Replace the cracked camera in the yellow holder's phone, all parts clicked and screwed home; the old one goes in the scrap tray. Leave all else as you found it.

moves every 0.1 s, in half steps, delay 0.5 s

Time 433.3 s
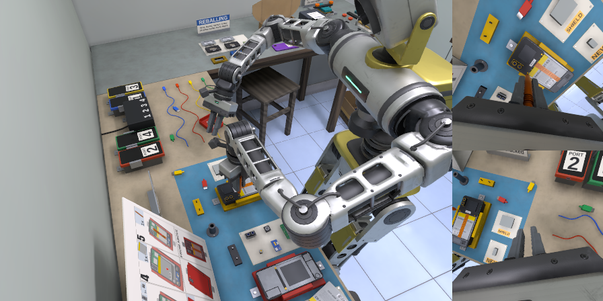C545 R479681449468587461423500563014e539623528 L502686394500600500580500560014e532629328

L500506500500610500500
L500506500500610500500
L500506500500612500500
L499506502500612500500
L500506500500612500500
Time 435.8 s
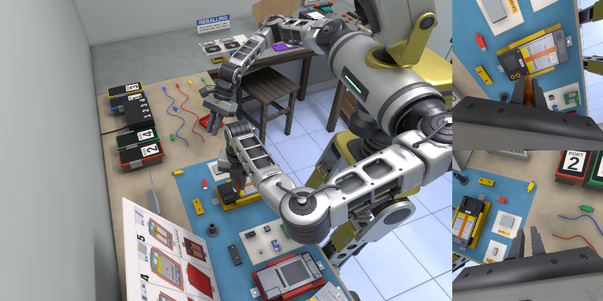C545 R479681449468587461423500563014e539623528 L502686394500600500599500486014e531624328

L500502500500390500500
L499502502500390500500
L500500500498392499500
L500500500498392499500
L500500500500390500500
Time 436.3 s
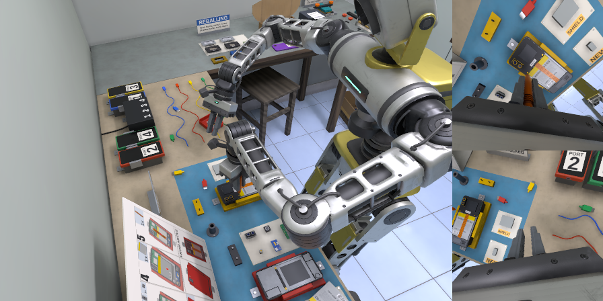C545 R479681449468587461423500563014e539623528 L502686394500600500562500578014e533629328

L500500500500390500500
L500500500500390500500
L500500500500398500500
L500504500500436500500
L502506501
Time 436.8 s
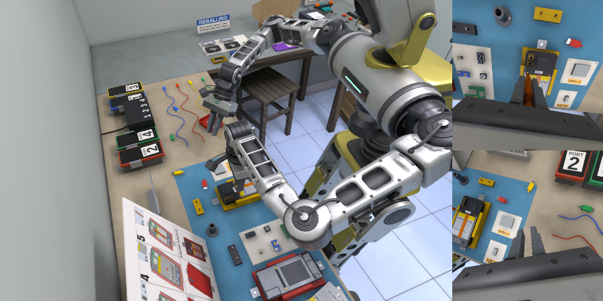C545 R479681449468587461423500563014e539623528 L502686394500600500464500593014e534635330

L500506500
hold
hold
L500506500500546500500
L500506500500594500500
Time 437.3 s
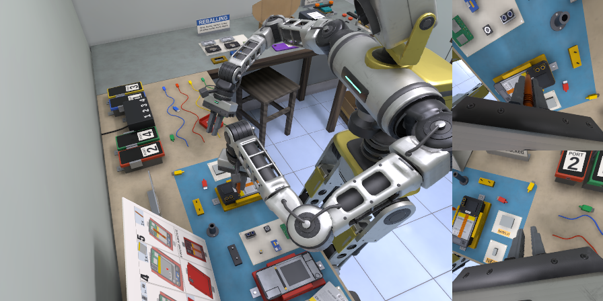C545 R479681449468587461423500563014e539623528 L502686394500600500405500530014e537640331

L500506500500610500500
L500506500500612500500
L500506500500612500500
L500506500500612500500
L500506500500612500500
L500506500500612500500
